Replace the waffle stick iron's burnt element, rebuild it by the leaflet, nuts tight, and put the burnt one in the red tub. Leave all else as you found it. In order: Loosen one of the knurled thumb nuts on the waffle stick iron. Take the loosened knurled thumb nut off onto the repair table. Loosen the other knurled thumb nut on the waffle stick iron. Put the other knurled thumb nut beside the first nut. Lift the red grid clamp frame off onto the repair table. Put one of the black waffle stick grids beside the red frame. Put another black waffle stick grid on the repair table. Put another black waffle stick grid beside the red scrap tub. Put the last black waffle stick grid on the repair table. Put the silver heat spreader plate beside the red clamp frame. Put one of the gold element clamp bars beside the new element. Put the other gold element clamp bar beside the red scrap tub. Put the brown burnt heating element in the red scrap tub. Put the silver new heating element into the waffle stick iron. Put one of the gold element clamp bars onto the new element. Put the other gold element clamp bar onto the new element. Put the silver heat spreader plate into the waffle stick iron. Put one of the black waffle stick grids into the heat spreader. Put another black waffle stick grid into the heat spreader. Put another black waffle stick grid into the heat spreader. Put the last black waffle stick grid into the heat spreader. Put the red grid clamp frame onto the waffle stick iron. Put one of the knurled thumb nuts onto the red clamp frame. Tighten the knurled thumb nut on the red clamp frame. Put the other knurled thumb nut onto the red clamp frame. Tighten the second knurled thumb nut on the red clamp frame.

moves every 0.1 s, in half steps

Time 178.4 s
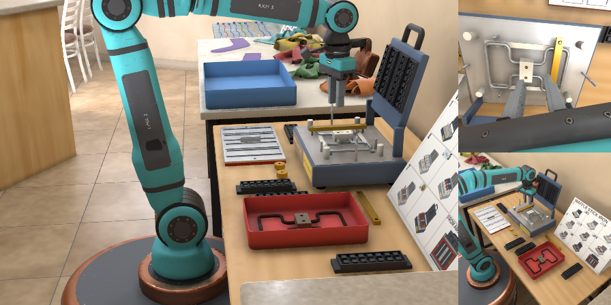C520 R567612646500600501460499592028

R512480382498450499500
R511496379498450499500
R511510380498450499500
R511520380497452501500
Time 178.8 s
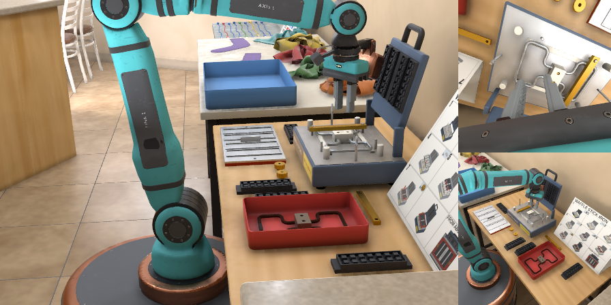C520 R569612626500600501436500577028

R512528380497452500500
R512536382497452500500
R510542384497450500500
R509548387497450500500
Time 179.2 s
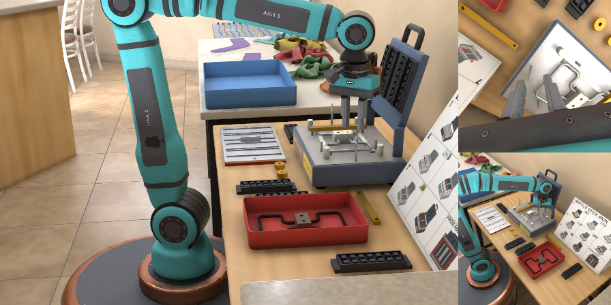C520 R571618607500600501417500556028

R510552389498450501500
R510556392500450500500
R512562394500452500500
R509568397497452499500
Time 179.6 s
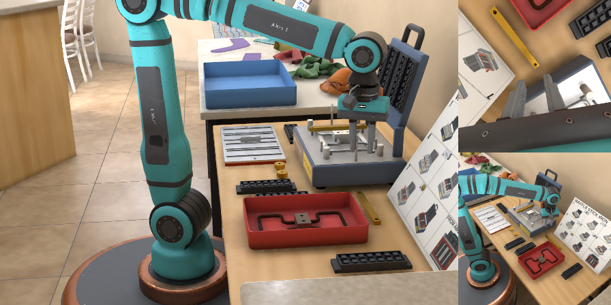C520 R573627589500600501405500531028

R509572401497452499500
R507578409498452499500
R508582421498454500500
R506574441498460500500
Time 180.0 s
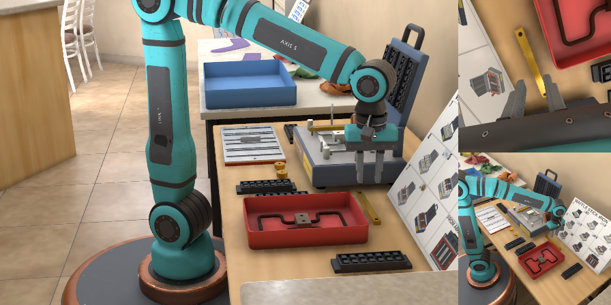C520 R574640574500600501400500504028

R503560464498470500500
R500536482
hold
hold
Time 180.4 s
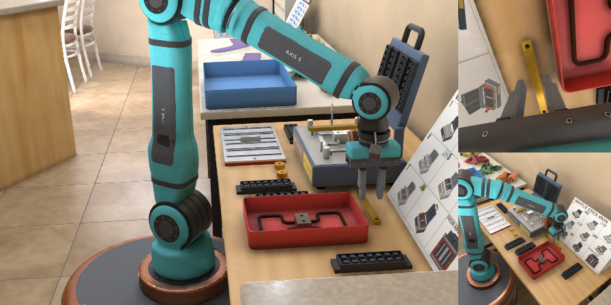C520 R575646571500600500400500494028

hold
hold
R500512502
R500526502
R500538502
